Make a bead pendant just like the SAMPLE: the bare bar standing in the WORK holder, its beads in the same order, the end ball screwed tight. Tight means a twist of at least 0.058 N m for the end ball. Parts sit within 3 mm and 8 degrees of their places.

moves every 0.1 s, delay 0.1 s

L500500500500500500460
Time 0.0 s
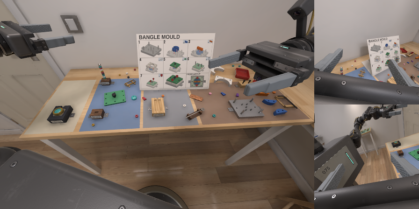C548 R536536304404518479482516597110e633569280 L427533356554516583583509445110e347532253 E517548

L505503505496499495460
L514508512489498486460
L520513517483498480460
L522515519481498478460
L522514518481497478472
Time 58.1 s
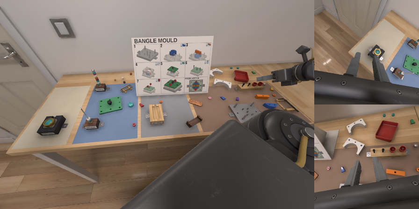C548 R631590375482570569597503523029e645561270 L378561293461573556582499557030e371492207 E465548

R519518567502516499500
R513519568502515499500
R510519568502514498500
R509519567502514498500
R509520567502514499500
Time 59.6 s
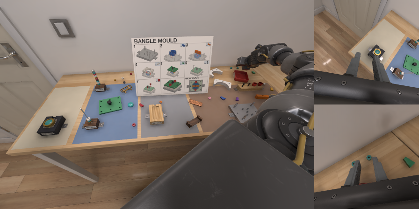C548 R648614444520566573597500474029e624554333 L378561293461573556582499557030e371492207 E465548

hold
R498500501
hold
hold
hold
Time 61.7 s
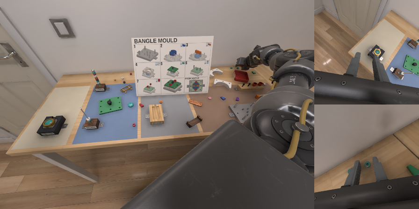C548 R652618449519566573597500474029e616556342 L378561293461573556582499557030e371492207 E465548

R501504500
R500502500
R500501500
hold
hold
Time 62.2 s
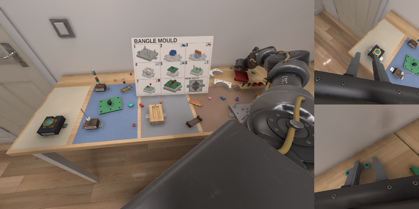C548 R652621450520566573597500474029e614558344 L378561293461573556582499557030e371492207 E465548

R500499500500500500471
hold
hold
hold
hold
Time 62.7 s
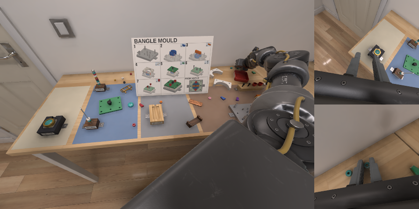C548 R652621451520566573597500474014e614558344 L378561293461573556582499557030e371492207 E465548

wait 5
R501500499
hold
R501500499
hold
hold
R499483499500496500500
R496469495501492500500
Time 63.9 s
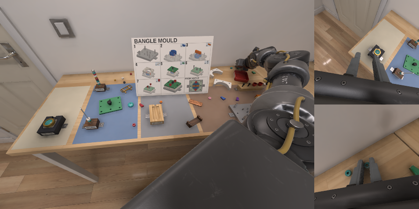C548 R652621450520566573597500474014e614558344 L378561293461573556582499557030e371492207 E465548

R487467479501489500500
R477474462500487500500
R471478451500487501500
R468478446500488501500
R466478443501488500500e530518441
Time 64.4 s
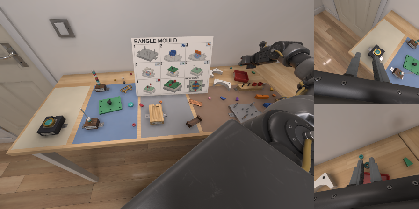C548 R643606435505565576600500493014e631556324 L378561293461573556582499557030e371492207 E465548

R465478443501488500500e522517447
R462480445500489501500e516513453
R457482447499489501500e512507459
R451484452499488501500e508506468
R445485457500488501500e505505476
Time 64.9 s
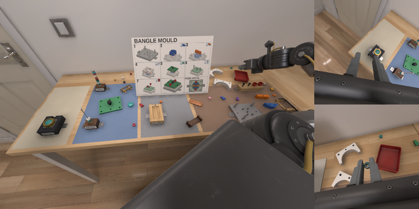C548 R623595407491564577599500512014e642563297 L378561293461573556582499557030e371492207 E465548

R440488464500488500500e502501489
R436491469499489500500e501497499
R433493476499489501500e498494511
R430494482499489501500e496492522
R428495487499489501500e493488532
